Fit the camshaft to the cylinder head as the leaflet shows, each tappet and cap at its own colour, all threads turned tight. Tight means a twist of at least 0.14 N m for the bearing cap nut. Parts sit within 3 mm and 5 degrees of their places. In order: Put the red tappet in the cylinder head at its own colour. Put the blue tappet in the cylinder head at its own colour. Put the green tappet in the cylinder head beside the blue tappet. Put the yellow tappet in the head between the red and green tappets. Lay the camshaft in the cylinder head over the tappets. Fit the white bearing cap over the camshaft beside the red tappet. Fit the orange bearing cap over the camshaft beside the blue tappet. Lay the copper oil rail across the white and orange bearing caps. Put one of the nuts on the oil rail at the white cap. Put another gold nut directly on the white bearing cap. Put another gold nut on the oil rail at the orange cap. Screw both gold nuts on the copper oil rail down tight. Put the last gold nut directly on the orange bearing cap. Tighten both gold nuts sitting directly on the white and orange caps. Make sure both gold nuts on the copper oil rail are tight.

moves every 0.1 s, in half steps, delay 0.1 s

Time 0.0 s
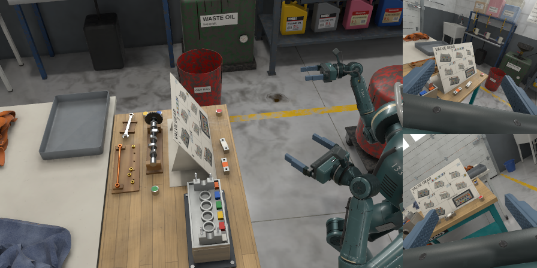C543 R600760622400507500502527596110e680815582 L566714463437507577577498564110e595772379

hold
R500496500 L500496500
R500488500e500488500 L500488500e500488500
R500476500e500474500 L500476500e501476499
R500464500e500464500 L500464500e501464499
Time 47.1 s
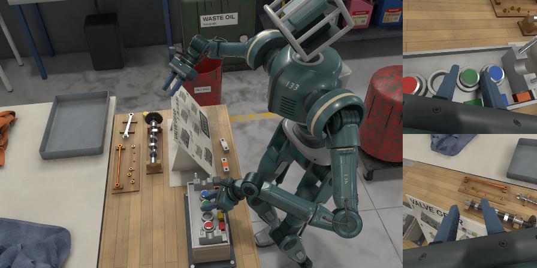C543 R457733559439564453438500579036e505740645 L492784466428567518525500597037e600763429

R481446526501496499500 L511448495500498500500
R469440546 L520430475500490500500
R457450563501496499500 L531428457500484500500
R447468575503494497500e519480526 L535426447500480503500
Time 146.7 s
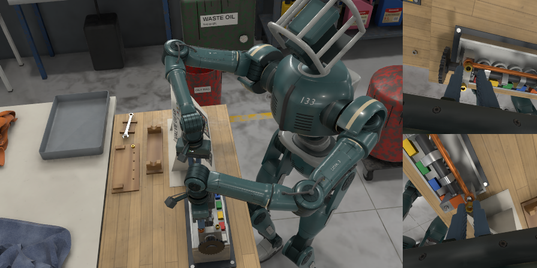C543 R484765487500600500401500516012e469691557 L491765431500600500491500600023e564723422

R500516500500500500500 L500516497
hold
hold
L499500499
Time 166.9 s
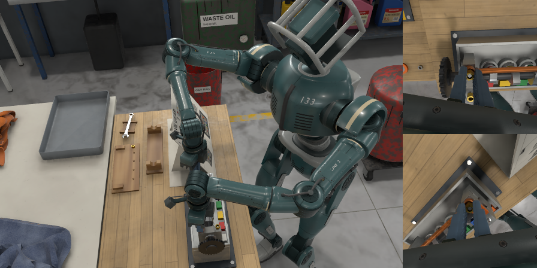C543 R484769486501600500554500584012e470687554 L490771430500600500526500597012e565724421

R499500501501586501500 L502500496499602501500
R499500501501552501500e507486493 L502500496500564500500
hold
L500500494500504500500
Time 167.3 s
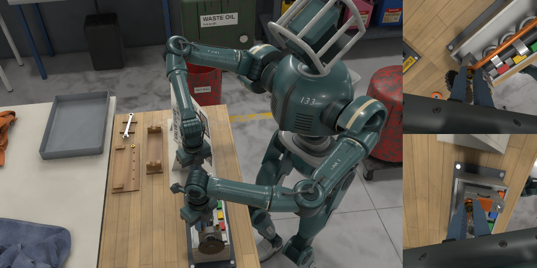C543 R484769486501600500588500547012e471685554 L490771431500600500574500567012e565722421

hold
R499500501501500501510
R499500501501498501509
R499500501501490501500 L500500494500508500500
R501500499501462501500 L500500494499544501500
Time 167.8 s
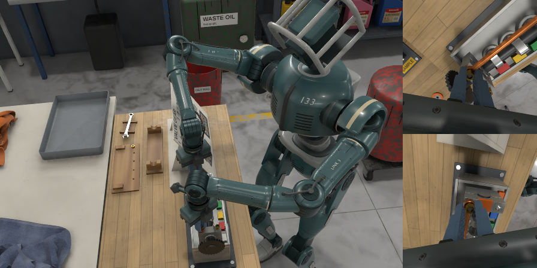C543 R484769487500600500588500547021e471684553 L490771431500600500575500567012e565722421

R501500499501432499500 L500500494499584501500
R500500500501410499500 L500500494500604503500
R500500500500400500500 L500500494500608503500
R501500499500396500500 L500500494498608504500
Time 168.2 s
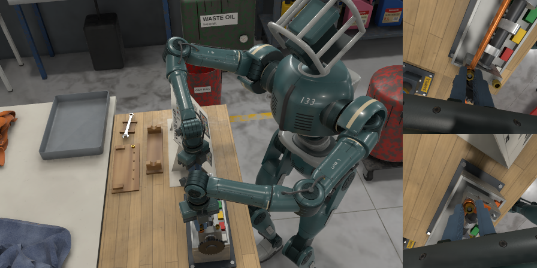C543 R484769487500600501560500580021e471686554 L491771431500600500598500521012e565721421

R500500497501394499500e496510501 L499500493498608504500
R499500499500394497500 L499500493498608504500
R500502500500394497500 L497500494498608504500
R500502500500394500500 L497500494498608504500
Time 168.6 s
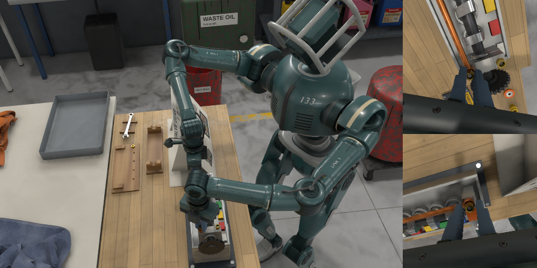C543 R484769486500600501486499599021e470689555 L491771431501600501584500445012e565720420

R500500497500394500500e499506501 L497500494498606504500
R500500500501394499500 L497500494498598504500
R499500499501396499500 L496500496498582504510
R499500499499394499500 L496500496500548503509
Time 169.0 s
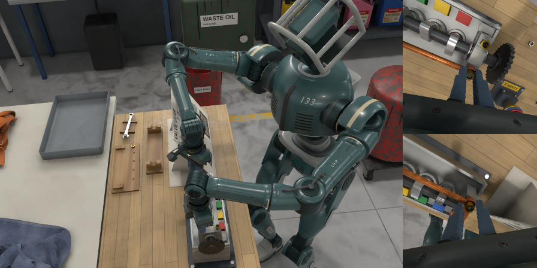C543 R484769487500600501420499559021e469692555 L491771430501600500523500403012e565719420

R500500500499392499500e499506501 L499500499501510501500
R501500501500394500500 L499498501501466501500
R500500500500396500500 L501500501500434500500e500510500
R500500500501394499500 L500500500499412499500
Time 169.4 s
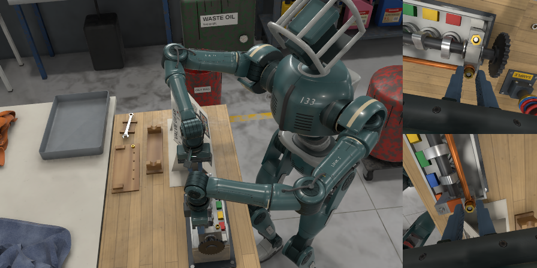C543 R484769486499600500401500485021e468693556 L490771430500600500513500401021e565718420

R500500500501394499500 L500500500500400497500
R500500500500396497500 L500500500501396499500
R500500500500396497500e498504504 L500502500501394499500
R499500499500404500500 L500500500500394497500
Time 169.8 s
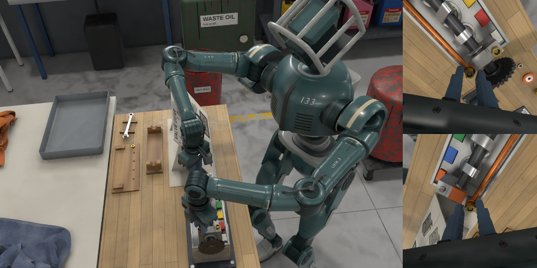C543 R484769487500600501441500419021e468696557 L491771430500600500574500433021e565720420

R501500499500418500479 L500500500500392497500
R501500499500450500500 L500500500499394499500
R500502500500484500500 L500500500500396500500
R500500500500528500500 L500500500501394499500e501512501
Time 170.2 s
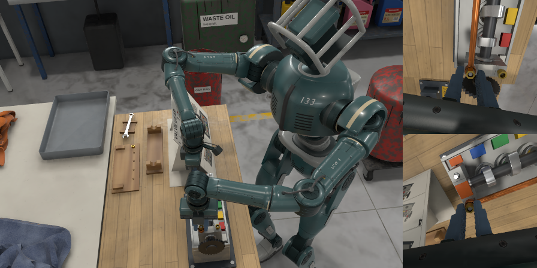C543 R484769486500600500495500400012e467697557 L490771430500600500599500515021e565721420

R500500500500566500500 L500502500501394499500
R499500501500590500500e503488497 L500502500500396497500
R499500501500602500500 L500498500500394497500
R499500501499606501500 L500500500500392497500
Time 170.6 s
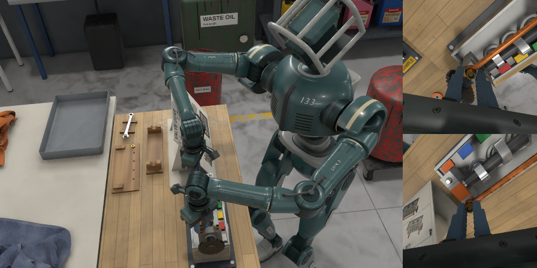C543 R484769486500600500447500415012e468695556 L491771430500600500559500581021e565723421

R499500501500606503500 L500500500500394497500
R499500501501606501500 L501500501500396497500
R499500501501606501500e503488497 L501500501500396500500e500516503
R500502503501608501500 L500502500500394500500
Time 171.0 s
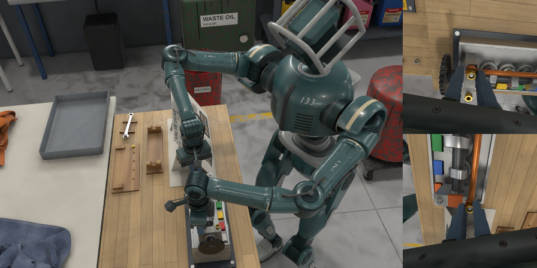C543 R484769486500600500405500468012e468695556 L491771430500600500495500600021e565724421

R500502503501608501500 L500502500500394497500
R500502503501608501500e504486496 L500500500500404497500
R500502503501608501500 L500498500500418497479
R500502503501606501500 L500500500500450500500
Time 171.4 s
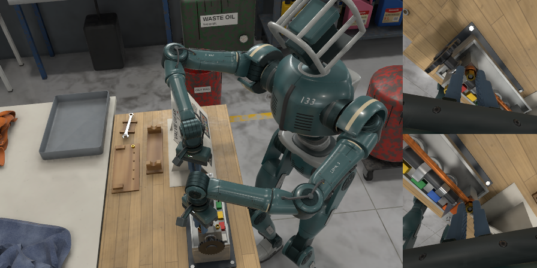C543 R484769486501600500411501546012e469692556 L491771430500600500427500568021e564727422

R500502503501606501500 L500500500500484500500
R501502501503606503500 L501500499500528500500
R501502501503608503500e506484492 L501500499500566500500
R501502501501608501500 L501500499499590501500
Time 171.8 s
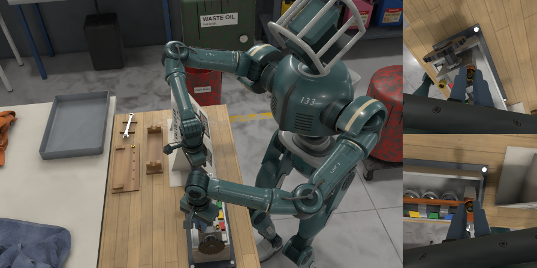C543 R484769486500600500470500595012e469690555 L490771430500600500418500558012e564727422

R501502501501606501500 L501500499500602503500
R501502501501606501500 L501500499500606503500
R501502501501606501500e507482493 L501500499500610503500
R501502501501596501500 L503500497500608503500
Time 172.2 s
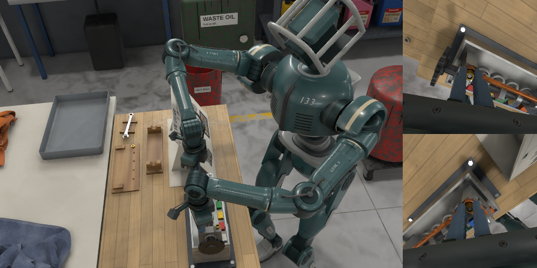C543 R484769486500600500548500588012e470688554 L490771430500600500476500597012e564725422

R500502500501580501500 L502500496500600503500
R500502500501548501500 L502500496501564501500
hold
hold
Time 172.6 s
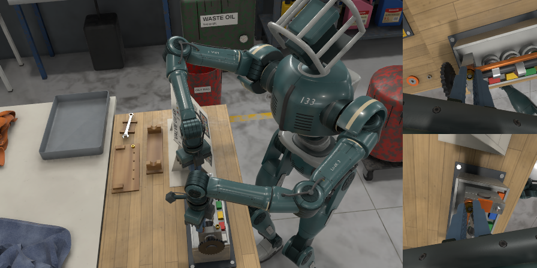C543 R484769486500600500588500548012e471685553 L490771430500600500541500591012e565724421

hold
R500500500500498500510 L502500496500544500500
R500500500500490500509 L502500496499590501500
R500500500500462500500 L502500496500606503500
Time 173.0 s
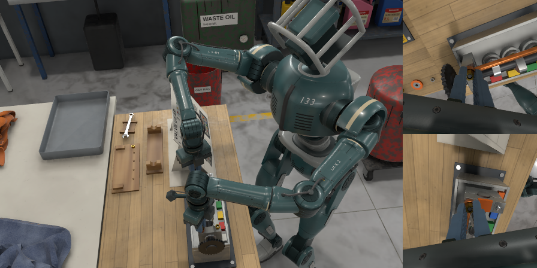C543 R484769486500600500588500547012e471685553 L490771430500600500554500584012e565723421

R500500500500432500500 L500500494500608503500
R501500499500412500500 L500500494499608501500
R500500497500400500500e496508504 L500500494499608501500
R499500499501396499500 L500500494498606504500
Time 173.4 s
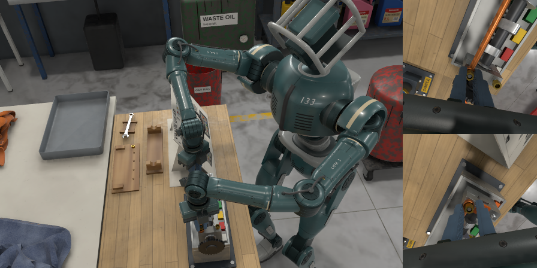C543 R484769487500600500559500581021e470687554 L491771431500600500598500521012e565722421

R499500499501394499500 L500500494498608504500
R500502500500394500500 L499498493498608504500
R500500500500394500500e497508503 L497498494498608504500
R501500499500394497500 L497498494498608504500
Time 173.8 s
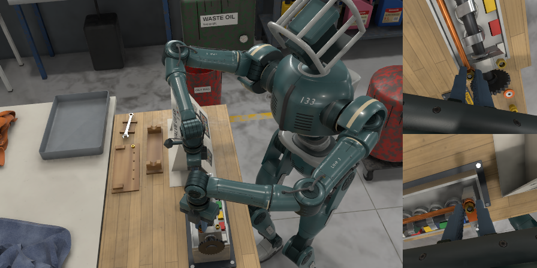C543 R484770487500600501486499599021e469690555 L491771431501600500584500446012e565720420

R500500497500394497500 L497498494498608504500
R500502500500396500500 L496498496498598504500
R500500500500394500500e499506501 L496498496498582504510
R500500500501394499500 L496498496501548504509
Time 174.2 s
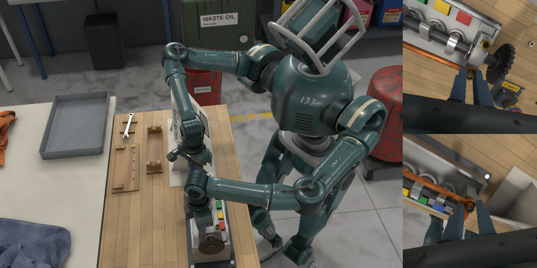C543 R484770487500600500414499552021e469693556 L491771430501600500516500401012e565719420

R499500499500394497500 L497500497500510503500
R500500500499394499500 L500500500500468500500
R500500500500394500500e499504501 L501500501500434500500
R500500500500394500500 L500500500500412500500
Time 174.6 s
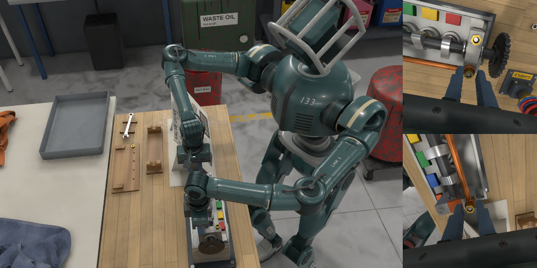C543 R484770486500600500401500485021e468695556 L491771430500600500513500401021e565719420

R501500499501394499500 L500500500501400499500e501514501
R500500500501394499500 L500500500501394499500
R500500500500398497500 L500502500500396497500
R500500500499406499500e498504504 L500500500500396497500
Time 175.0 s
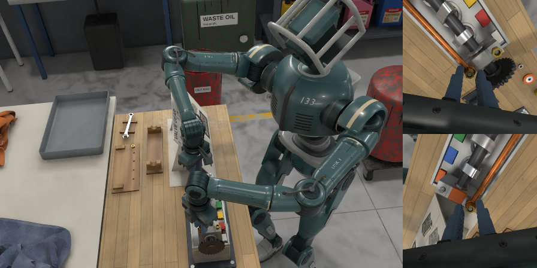C543 R484770486500600501441500419021e468696556 L491771430500600500575500433021e565721420

R500500500500420500479 L499500501501396499500
R500500500500450500500 L500500500501394499500
R500502500500484500500 L500500500500394497500
R500502500500528500500 L500500500500394497500
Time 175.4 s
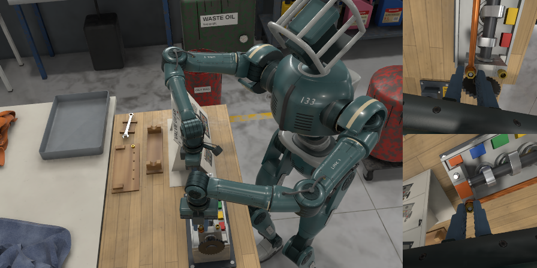C543 R484769486500600500494500400012e467697557 L490771430500600500600500505021e565722420

R500502500500566500500 L500502500500394497500
R500502500500594500500e503490497 L501502499501394499500
R499502501500606500500 L500500500500394500500
R499502501501610501500 L500500500499392499500
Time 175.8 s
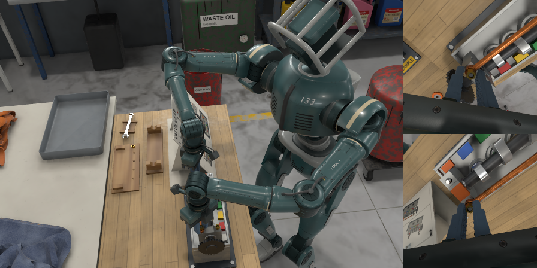C543 R484769486500600500446500416012e468696556 L491771430500600500559500581021e565723421

R499502501501608501500 L499500501500394497500e497512506
R499502501500610503500 L499500501501394499500
R499502501500610503500e503488497 L500500500500394497500
R500502503501610501500 L501500499500394497500
